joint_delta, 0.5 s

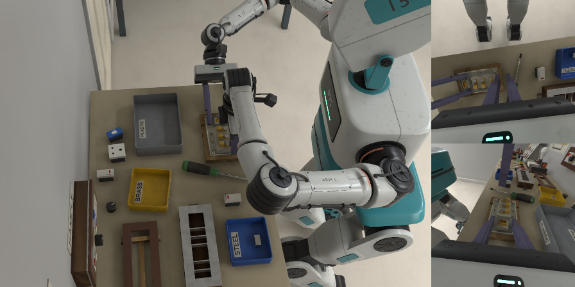R joints 74 64 -86 105 -41 56 -79, 408 -112 29, -9 85 -51, 99 11 0, 50. L joints 108 18 -94 102 -69 89 -91, 374 23 82, -6 0 -100, -10 99 1, 18. Torso joints 205. Base. Camera 510 872 1243, -6 -59 -80, -100 2 5

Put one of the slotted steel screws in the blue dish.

R500497494499487499503500 L481331495347462480519500 B500500500
